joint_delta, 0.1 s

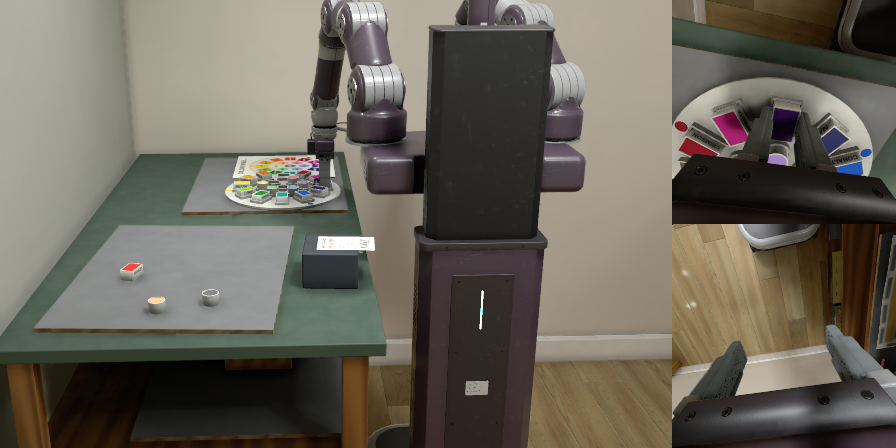R joints -24 40 14 104 0 21 24, 412 -36 77, 0 0 -100, 0 100 0, 94. L joints 13 38 38 76 0 28 77, 472 288 42, 1 1 -100, -100 0 -1, 28. Torso joints 733. Base. Camera -1643 347 637, 95 -4 -32, -4 -100 0

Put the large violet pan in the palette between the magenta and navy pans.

L501500500500501500499515 B500500500
